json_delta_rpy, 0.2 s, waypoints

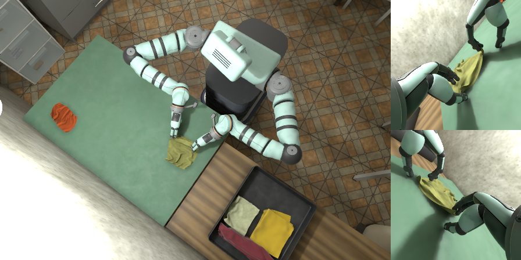R 577 -64 23, 36 13 -93, 87 31 38, 32, tips 13 17 104, 18 63 105, 3 61 105. L 574 63 23, 35 -13 -93, -87 32 -37, 34, tips 13 -17 104, 18 -63 105, 3 -63 105. Base. Camera 761 195 1245, -20 -15 -97, -57 82 -1

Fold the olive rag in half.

{"right": {"position": {"x": -1.1, "y": -1.2, "z": 1.5}, "grip": 0.43, "thumb": {"thumb_x": -0.4, "thumb_y": -1.1, "thumb_z": 0.0}, "index": {"index_x": -0.4, "index_y": 0.3, "index_z": 0.3}, "middle": {"middle_x": 0.3, "middle_y": 2.3, "middle_z": -0.3}}, "left": {"position": {"x": -1.1, "y": 1.6, "z": 0.0}, "grip": 0.43, "thumb": {"thumb_x": 0.2, "thumb_y": 1.5, "thumb_z": 0.3}, "index": {"index_x": 0.0, "index_y": -1.2, "index_z": -0.2}, "middle": {"middle_x": 0.2, "middle_y": -0.1, "middle_z": -0.2}}, "base": {"forward": 0.2, "left": -1.0, "turn_left": 0.0}}
